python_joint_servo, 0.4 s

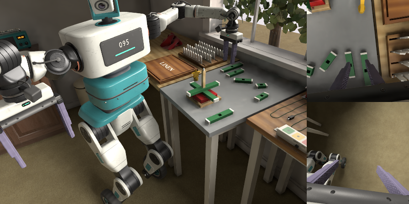R joints 33 107 -12 122 -66 100 -152, 289 -418 252, 0 0 -100, 0 -100 0, 128. L joints 89 108 -93 90 -89 86 -127, 253 647 87, 0 -1 -100, -94 34 0, 50. Torso joints 303. Base. Camera 831 -490 653, -63 55 -55, 71 70 -11
right.servo_j([0.574, 1.860, -0.209, 2.132, -1.155, 1.752, -2.655])
right.gripper.move(0.128)
left.servo_j([1.551, 1.881, -1.624, 1.578, -1.552, 1.506, -2.225])
left.gripper.move(0.050)
torso.move(0.303)
base.move(0.000, 0.000, 0.000)

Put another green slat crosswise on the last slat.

right.servo_j([0.569, 1.860, -0.197, 2.128, -1.151, 1.759, -2.655])
left.servo_j([1.506, 1.793, -1.717, 1.285, -1.497, 1.378, -2.437])
torso.move(0.300)
